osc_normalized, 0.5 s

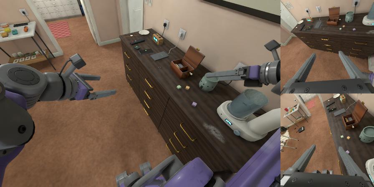R 234 -449 342, 72 20 -67, -13 -90 -40, 80. L 350 -5 350, 46 -60 -66, -87 -46 -18, 80. Camera 30 -27 666, 58 -22 -79, -36 -93 0

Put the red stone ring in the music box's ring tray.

[0.006, -0.001, 0.132, 0.000, 0.000, 0.000, -1.00, 0.006, 0.003, 0.138, 0.000, 0.000, 0.000, -1.00]
